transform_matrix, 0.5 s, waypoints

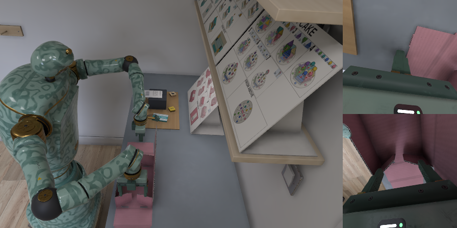R 486 -321 85, 0 -1 -100, 100 1 0, 87. L 482 63 12, 0 0 -100, 3 -100 0, 0. Base. Camera 584 -935 993, 4 78 -62, 100 0 6
right matrix: -0.006 1.000 0.002 0.486 1.000 0.006 -0.015 -0.321 -0.015 0.002 -1.000 0.085; gripper: 0.087
left matrix: 0.999 0.034 -0.001 0.482 0.034 -0.999 0.002 0.063 -0.001 -0.002 -1.000 0.012; gripper: 0.000
base: 0.000 0.000 0.000

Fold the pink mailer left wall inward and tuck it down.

right matrix: -0.004 1.000 -0.002 0.485 1.000 0.004 -0.008 -0.321 -0.008 -0.002 -1.000 0.076
left matrix: 0.999 0.034 -0.007 0.482 0.034 -0.999 0.000 0.053 -0.007 0.000 -1.000 0.011
